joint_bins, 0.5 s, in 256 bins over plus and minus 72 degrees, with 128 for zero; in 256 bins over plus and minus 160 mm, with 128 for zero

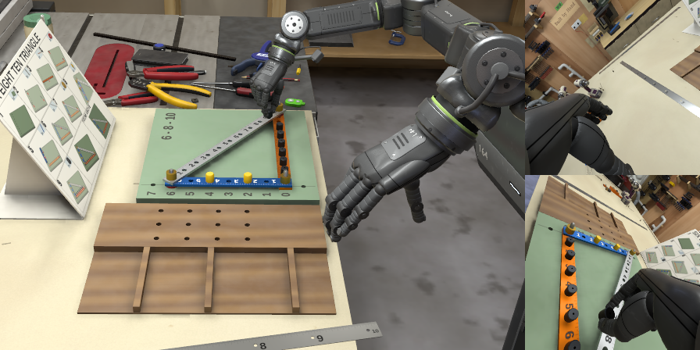R joints 100 94 -111 87 122 -57 -60, 424 -511 93, 0 0 -100, 76 65 1, 6, tips 13 26 104, 13 50 105, 5 38 52, -8 35 47, -18 35 43. L joints 163 63 -133 107 102 -76 36, 471 318 394, 0 0 -100, -100 0 0, 81, tips 13 10 103, 18 -89 104, 3 -90 105, -11 -90 102, -24 -88 86. Torso joints 772. Base. Camera 710 879 829, -16 -82 -54, -98 17 3

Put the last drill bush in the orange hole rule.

121 126 121 109 145 124 99 0 128 128 128 128 128 128 128 128 128 128 128 128 128 128 128 128 128 128 128 128 128 128 255 128 128 128 128 128 128 128 128 128 128 128 128 128 128 128 128 128 128 128
